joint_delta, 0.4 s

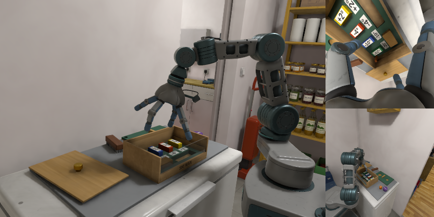R joints 65 -100 12 95 3 58 -52, 497 102 182, 23 14 -96, 7 99 15, 130, tips 0 -75 157, 124 0 138, 0 74 157, -123 0 138. Torso joints 573. Base. Camera 76 836 465, 48 -84 -25, -86 -50 6

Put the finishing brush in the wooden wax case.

R477524522491579425280501t500500500i500500500m500501500r500500500 B500500500
